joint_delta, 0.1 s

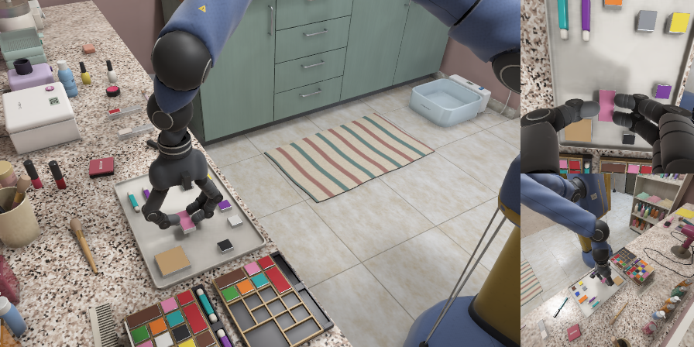R joints -33 124 13 106 -58 19 -40, 660 -612 37, 2 -1 -100, -97 25 -2, 19, tips 0 -22 158, 15 19 160, -15 19 160. Torso joints 538. Base. Camera 966 -56 667, -53 -56 -64, -73 69 0

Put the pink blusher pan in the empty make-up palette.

R490529529526501497551485t500505497i500495498m500495498 B500500500
